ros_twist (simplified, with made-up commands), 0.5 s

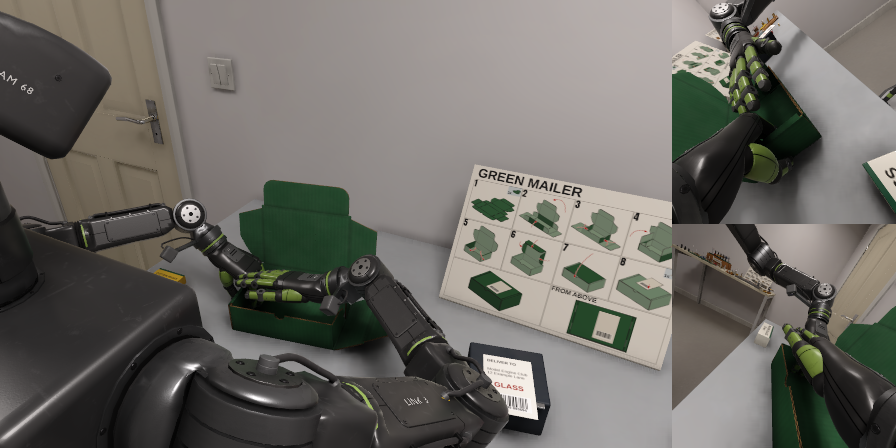R 443 47 875, -21 42 -88, 7 91 42, 30, tips 57 103 75, 27 144 97, 4 153 102, -25 140 101, -40 123 85. L 492 159 837, 1 -6 -100, -13 99 -6, 5, tips 16 -40 123, 21 -60 125, 4 -60 125, -12 -60 121, -28 -59 109. Base. Camera -121 -380 1488, 77 40 -50, 45 -89 -1

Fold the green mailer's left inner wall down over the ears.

right_twist: {linear: {x: 0.054, y: -0.072, z: 0.010}, angular: {x: 0.10, y: -0.01, z: -0.14}}
right_gripper: {position: 0.030}
right_thumb: {thumb_x: -0.005, thumb_y: 0.002, thumb_z: 0.000}
right_index: {index_x: 0.000, index_y: 0.000, index_z: 0.000}
right_middle: {middle_x: 0.000, middle_y: 0.000, middle_z: 0.000}
right_ring: {ring_x: 0.001, ring_y: 0.003, ring_z: -0.003}
right_little: {little_x: 0.000, little_y: 0.000, little_z: 0.000}
left_twist: {linear: {x: 0.005, y: 0.039, z: -0.003}, angular: {x: -0.07, y: -0.02, z: 0.02}}
left_gripper: {position: 0.000}
left_thumb: {thumb_x: 0.000, thumb_y: 0.000, thumb_z: 0.000}
left_index: {index_x: 0.000, index_y: 0.000, index_z: 0.000}
left_middle: {middle_x: 0.000, middle_y: 0.000, middle_z: 0.000}
left_ring: {ring_x: 0.000, ring_y: 0.000, ring_z: 0.000}
left_little: {little_x: 0.000, little_y: 0.000, little_z: 0.000}
cmd_vel: {linear: {x: 0.000, y: 0.000}, angular: {z: 0.001}}
